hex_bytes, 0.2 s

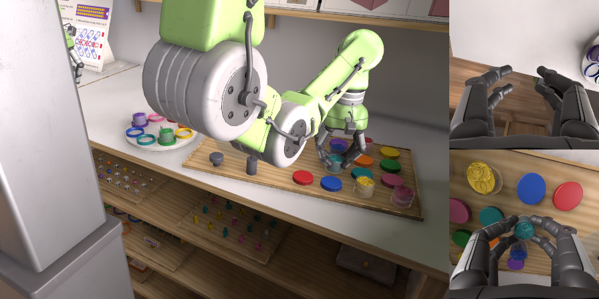R 268 437 683, 0 100 0, -99 0 15, 17, tips 19 -16 145, 18 17 145, -18 17 145, -18 -17 146. L -462 342 950, 0 100 0, 96 0 -29, 40, tips 18 28 147, 18 -28 147, -18 -28 146, -18 28 147. Base. Camera 1277, 0 52 86, 100 -1 0

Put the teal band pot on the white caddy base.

7F882D739801802773FC0800800800800800800800800800800800800800800800800800800AE4800800800800800800800800800800800800800800800
